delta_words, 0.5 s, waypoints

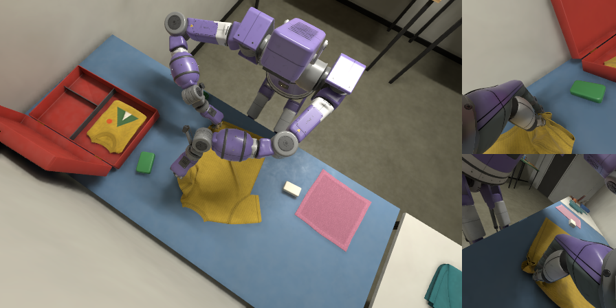R 4 1080 534, 0 100 0, 91 0 -41, 0, tips 13 39 126, 17 52 126, 4 49 126, -12 47 122. L -142 985 268, -12 99 7, 64 2 77, 0, tips 15 -40 124, 22 -51 126, 3 -48 126, -13 -47 122. Base. Camera 1899, 7 94 32, 100 -8 0

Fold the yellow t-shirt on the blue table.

R right 2 up 11 near 1 tipaway 3 tipleft 2t505529488i503485494m501492495r500500500 L right 0 open 1t505462478i496525487m503512493r500500500 B500500500
